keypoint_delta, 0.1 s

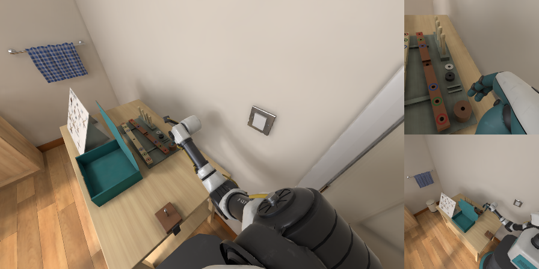R -153 562 578, -46 89 -4, -7 1 100, 66, tips 15 6 124, 24 87 125, 6 87 125, -10 40 66, -21 39 59. Base. Head -40 42. Camera 706, 0 68 73, 100 -1 0

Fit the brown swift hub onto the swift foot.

R502544526500503510513502511t500500500i500499500m500500500r500500500l501500500 B500500500 E500500
